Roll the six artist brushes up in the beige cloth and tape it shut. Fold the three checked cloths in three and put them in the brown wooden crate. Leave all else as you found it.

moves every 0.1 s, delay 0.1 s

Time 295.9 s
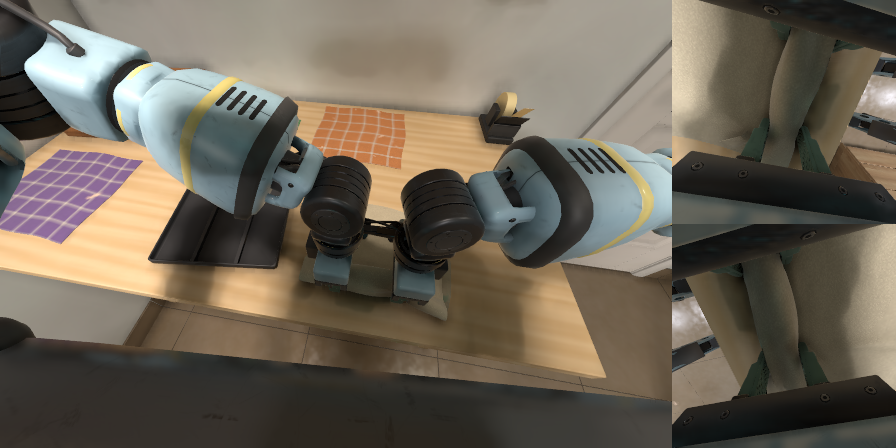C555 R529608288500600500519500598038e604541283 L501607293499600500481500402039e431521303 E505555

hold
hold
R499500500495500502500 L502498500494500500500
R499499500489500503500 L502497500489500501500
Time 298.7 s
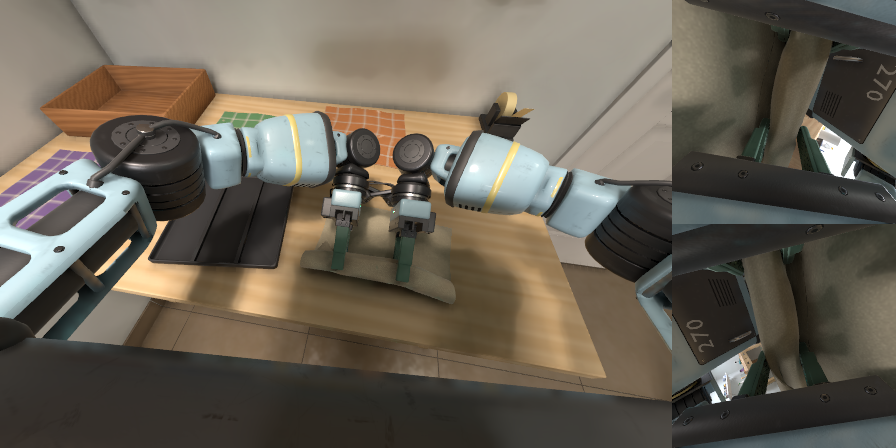C555 R529602290484550415509587549038e594560286 L502601295484550415490413451038e447552304 E505555

hold
hold
hold
hold
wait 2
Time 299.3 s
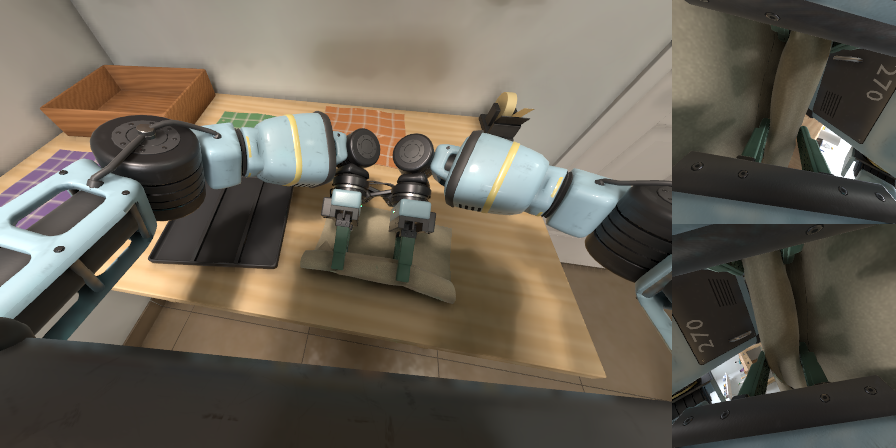C555 R529602290484550415509587549038e594560286 L502601295484550415490413451038e447552304 E505555

hold
hold
hold
hold
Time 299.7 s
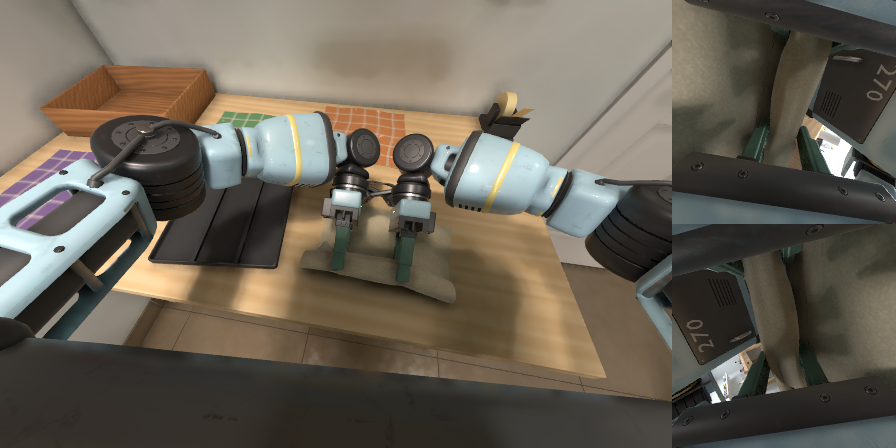C555 R529602290484550415509587549038e594560286 L502601295484550415490413451038e447552304 E505555

hold
hold
hold
hold
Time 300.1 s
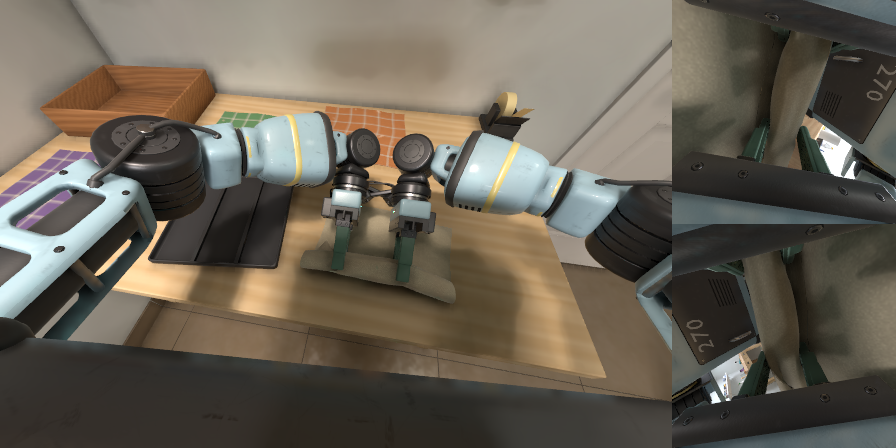C555 R529602290484550415509587549038e594560286 L502601295484550415490413451038e447552304 E505555

hold
hold
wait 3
L500501500500499500506
hold
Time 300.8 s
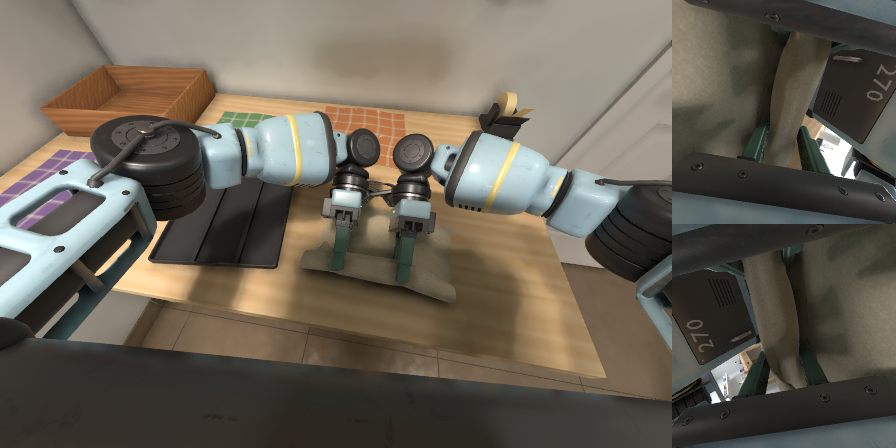C555 R529602290484550415509587549038e594560286 L502601295484550415490413451038e447552304 E505555

hold
L501500500500500500506
R500500500500500500496 L500500500500500500506
L500500500500500500506
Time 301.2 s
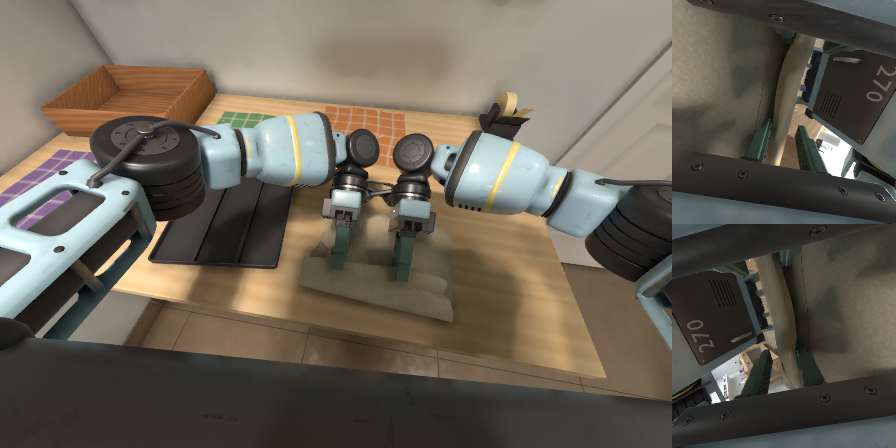C555 R529602290483550415509587549034e594560286 L502601295484550415490413451030e447552304 E505555

L500500500500500500506
R500500500500500500496 L500500500500500500506
L500500500500500500506
R500500500500500500496 L500500500500500500506
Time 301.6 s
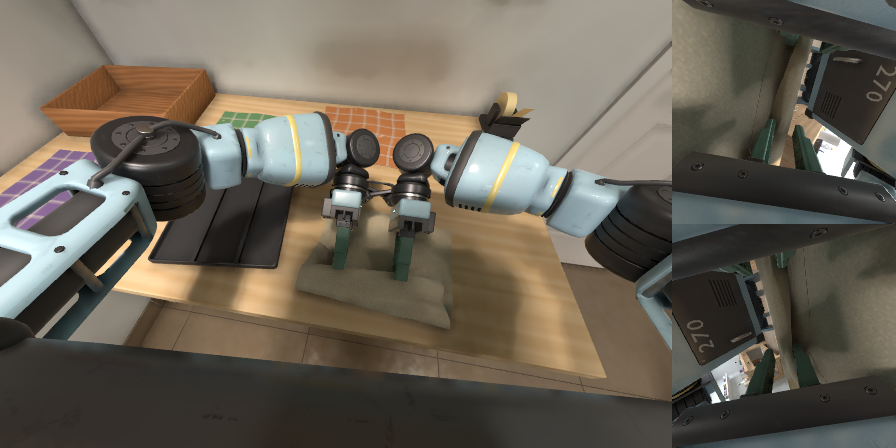C555 R529602290483550415509587549026e594560286 L502601295484550415490413451022e447552304 E505555

L500500500500500500506
L500500500500500500506
L500500500500500500508
hold
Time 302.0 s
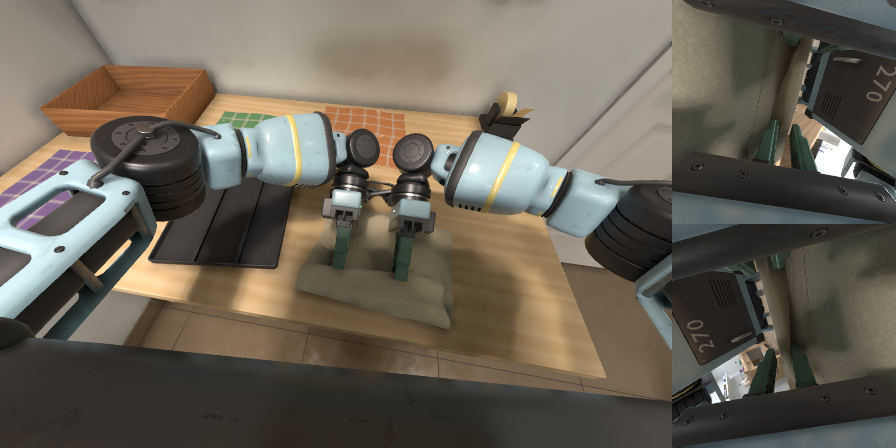C555 R529602290484550415509587549022e594560286 L502601295484550415490413451016e447552304 E505555

hold
R500500500500500500497
hold
hold
hold
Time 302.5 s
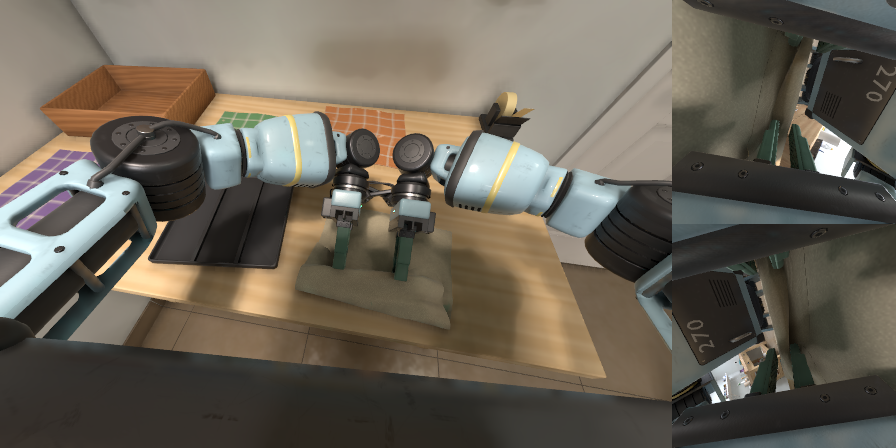C555 R529602290484550415509587549019e594560286 L502601295484550415490413451016e447552304 E505555

R501497504500500499509 L500497503501500500508
R502493508500500499521 L500493507501500500520
R502491511503500499500 L501491511504500500500
R502492511508500498514 L502492511508500499509
R501494505513500498500 L501494505513500498500e492478503
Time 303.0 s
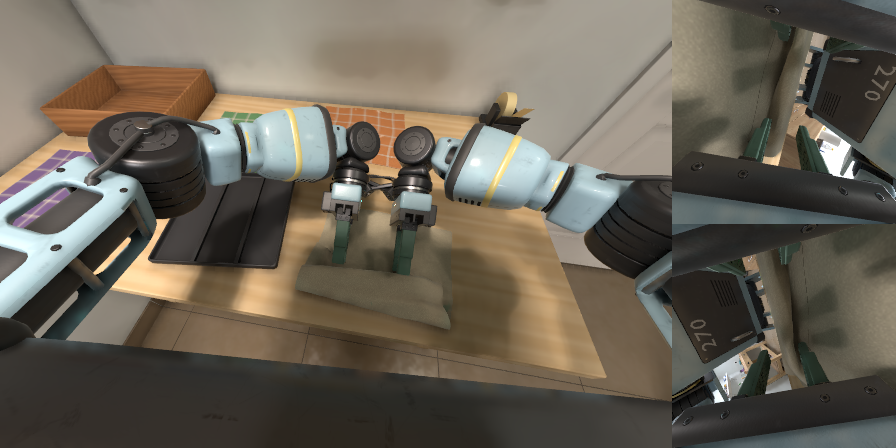C555 R529599293484553417510585552046e593557287 L502598298485554417490416447042e447548304 E505555

R501496497516500497507 L500496498516500497508
R500497493518500497500e517480495 L500497494518500496500
R500498494519500497507 L501497493518500496508
R500498494519500496500 L501497494519500497500
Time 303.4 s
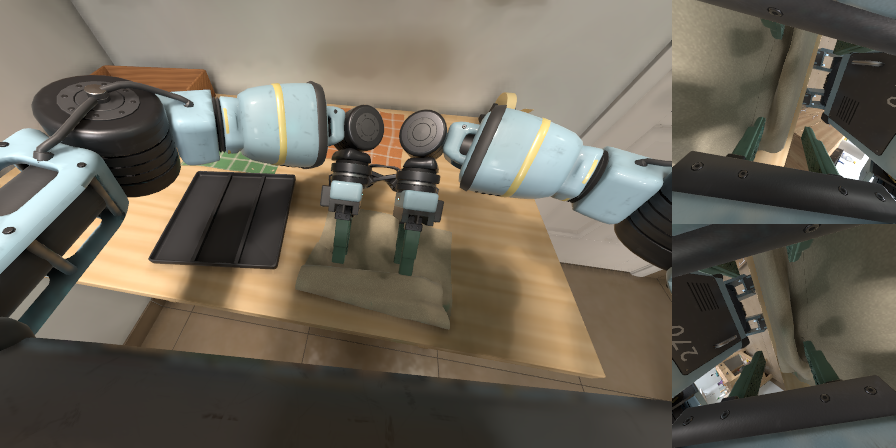C555 R530598292487572432513569571060e600549285 L502597297487573432486431429058e439538305 E505555

R500498494518500496507 L500498494518500497508
R499499494518500497500 L500499494518500496500
R500500495518500497508e505493497 L500500494518500496507e488476496
R500501494518500497500e507485496 L501500495518500497500
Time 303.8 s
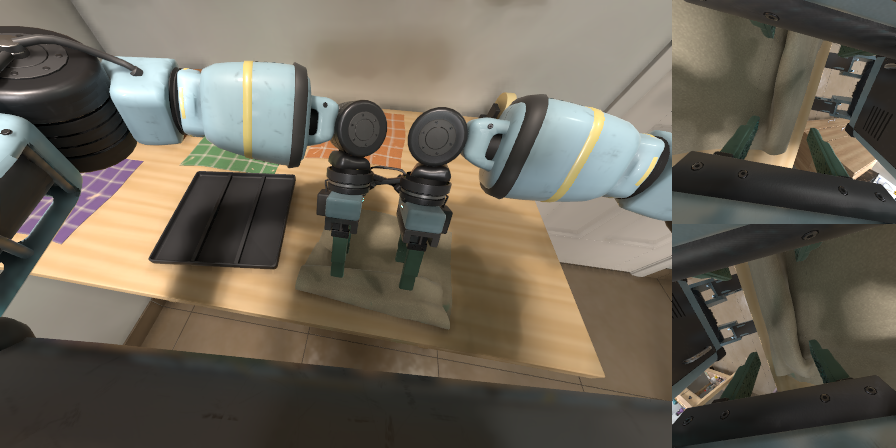C555 R529598290492589455517546587074e604544283 L502597295492589455483454413073e433529304 E505555

R500501494518500497507 L501501495518500497508
R500501494518500497500 L500502494518500497500
R500503495518500496507 L500502494518500497508
R500503495518500496500 L501502494518499496500
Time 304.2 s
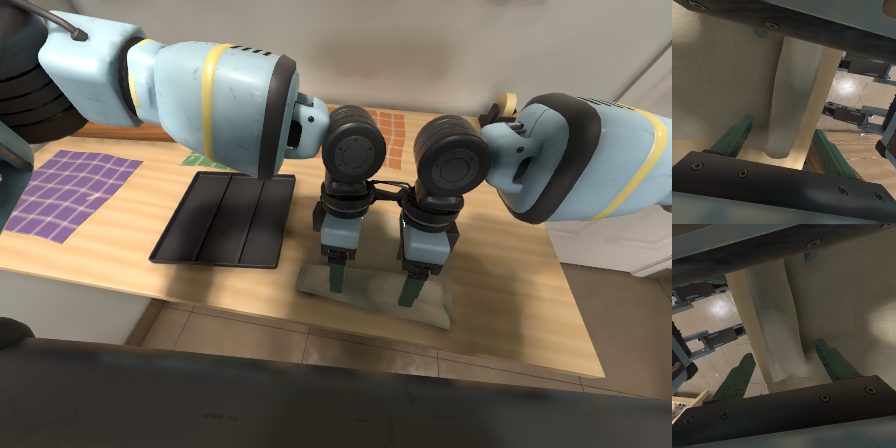C555 R529598287496598481518520596089e606538282 L502598292496598481481481404089e431519302 E505555

R500502495517500497500 L500502494517500497500
R500501496510500498500 L500501496510500498500
hold
R500501501500500500500 L500501501500500500500
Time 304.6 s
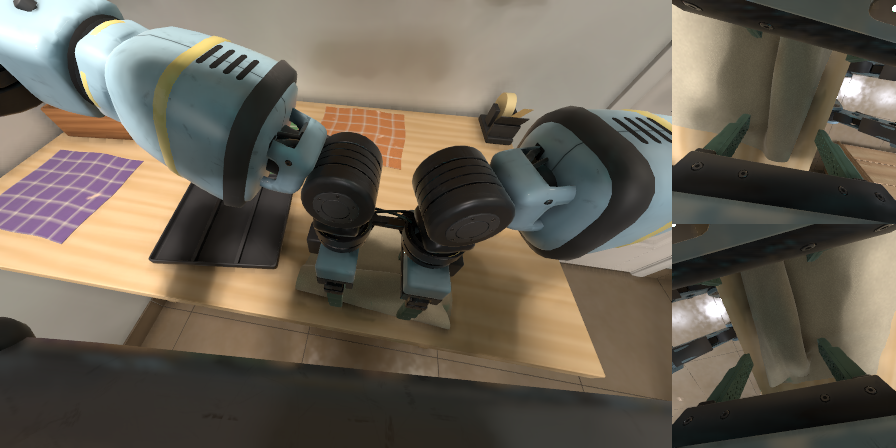C555 R529599286500600500519500598090e605536282 L503598290500600500481500402090e432515301 E505555

hold
hold
R500504499 L500504499500500500497e502500500
R500509499e500502500 L499509498e504501500
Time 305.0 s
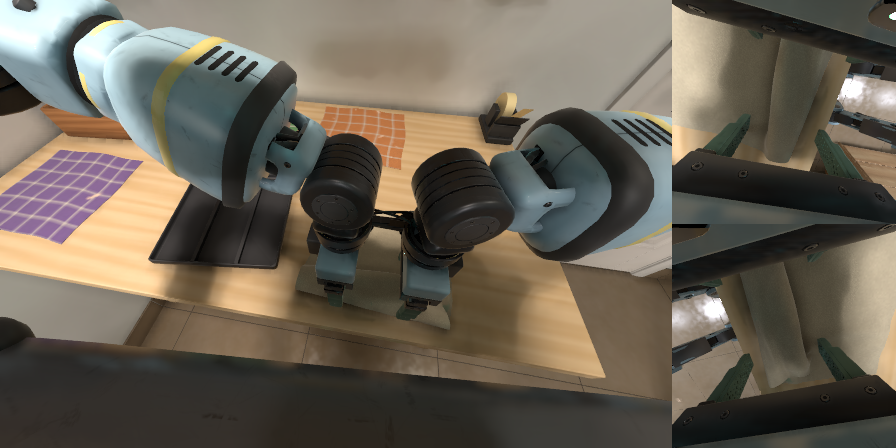C555 R529599286500600500519500598090e605536282 L503599291500600500481500402088e432515301 E505555

R501512499 L499512498500500500497
R500511499 L500511498500500500496
R500511499 L500511499
R500510499500500500497 L500510500
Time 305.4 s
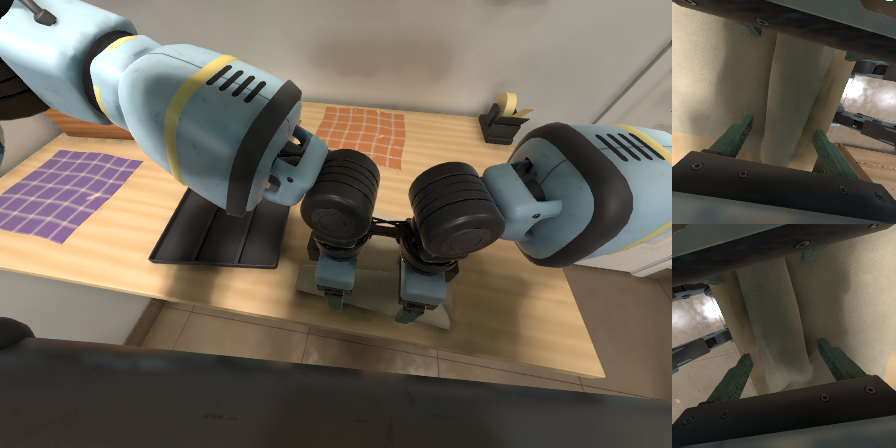C555 R529604285500600500519500598090e605538282 L502603290500600501481500402083e434517301 E505555

R500510500 L500510500
R500509500 L500509500500500500493
R500506499500500500495 L500506499
L500502499500500500495
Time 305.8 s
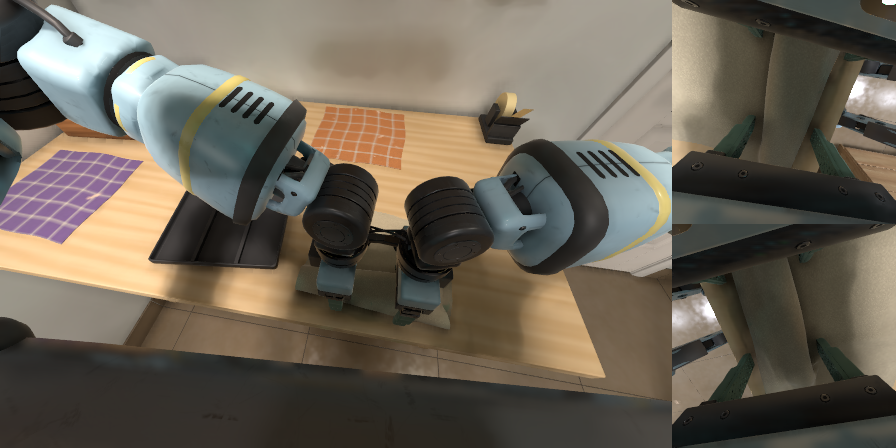C555 R529608285500600500519500598082e605541282 L502607290500600500481500402076e434519302 E505555

R499500498500500500493 L500500498
R499500498 L500500498500500500494
R500500498500500500494
R500500497 L499500499500500500495
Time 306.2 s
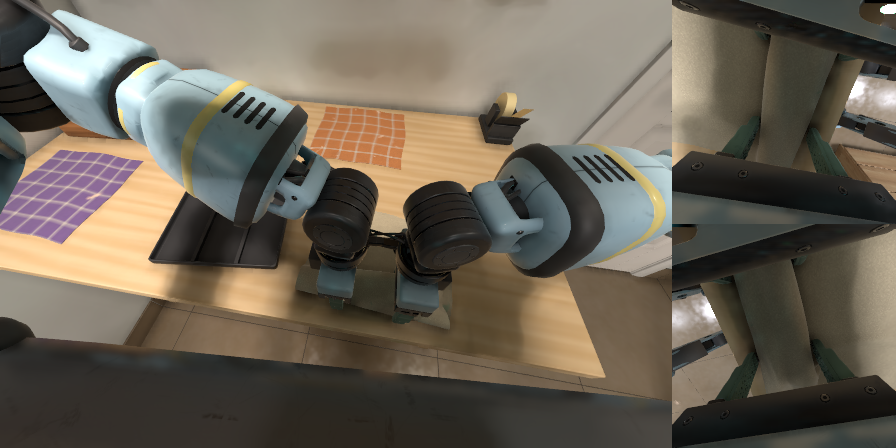C555 R529608284500600500519500598069e605541283 L502608289500600500481500402065e435519302 E505555

R500500497500500500494 L499500498
R499500498 L499500498500500500495
R499500498500500500494 L500500498
R500500498 L500500499500500500494
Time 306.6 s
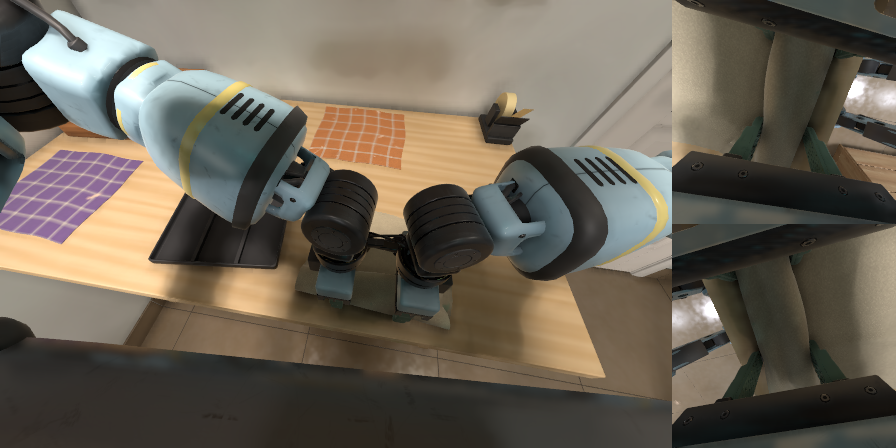C555 R529608283500600500519500598057e605541283 L502608288500600500481500402055e434519302 E505555

R500500498500500500495 L500500498
R500500498 L500500498500500500493
R499500498500500500494 L500500498
R499500498
